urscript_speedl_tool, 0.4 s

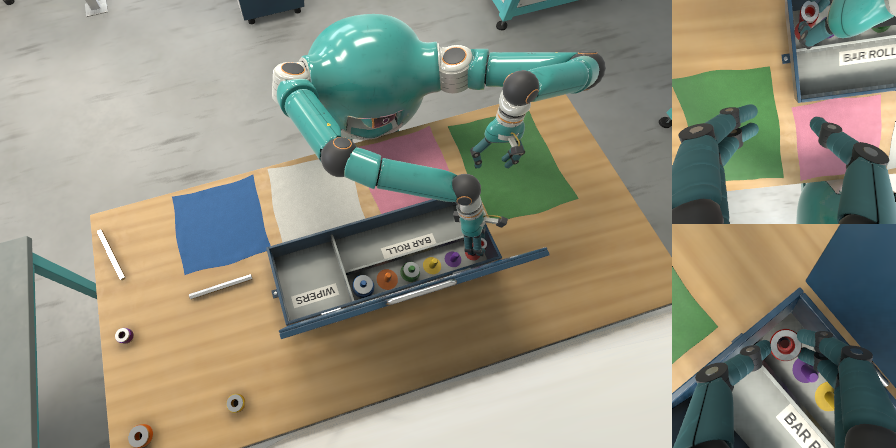R 369 1093 406, 38 90 -22, -36 -8 -93, 27, tips 0 -22 145, 12 22 146, -12 22 146. L 390 966 580, 4 98 -19, -99 1 -12, 58, tips 0 38 145, 12 -37 147, -12 -37 147. Base. Camera 1180, -2 92 39, 100 2 0

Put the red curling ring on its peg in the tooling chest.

speedl(in_tool([-0.018, -0.004, 0.039, 0.02, 0.00, -0.05]), a=5) # right
rq_move(229) # right
set_thumb([0.000, 0.000, 0.000]) # right
set_index([0.000, 0.000, 0.000]) # right
set_middle([0.000, 0.000, 0.000]) # right
speedl(in_tool([0.000, 0.000, 0.000, 0.00, 0.00, 0.00]), a=5) # left
rq_move(139) # left
set_thumb([0.000, 0.000, 0.000]) # left
set_index([0.000, 0.000, 0.000]) # left
set_middle([0.000, 0.000, 0.000]) # left
set_base([0.000, 0.000, 0.000])
